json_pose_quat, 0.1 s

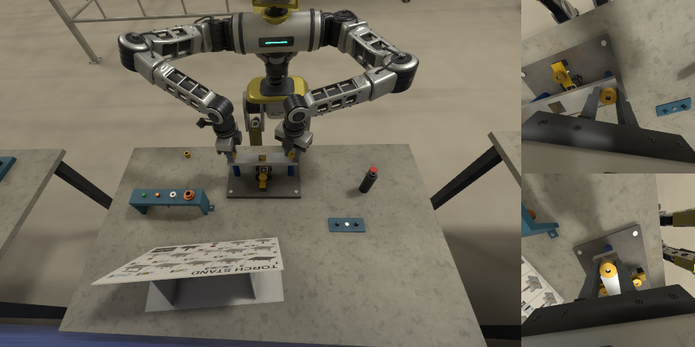R 416 -156 143, 0 0 -100, -99 10 0, 29. L 416 54 142, 0 0 -100, 53 85 0, 29. Base. Camera 915 9 800, -54 -8 -84, -4 100 -7
{"right": {"position": [0.416, -0.156, 0.143], "rotation": [0.001, -0.671, 0.742, -0.001], "gripper": 0.029}, "left": {"position": [0.416, 0.054, 0.142], "rotation": [0.001, -0.275, -0.961, 0.000], "gripper": 0.029}, "base": [0.000, 0.000, 0.000]}

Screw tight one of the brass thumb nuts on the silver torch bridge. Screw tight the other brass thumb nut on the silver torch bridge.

{"right": {"rotation": [0.001, -0.624, 0.781, -0.001], "gripper": 0.000}, "left": {"rotation": [0.001, -0.503, -0.864, 0.000], "gripper": 0.000}}
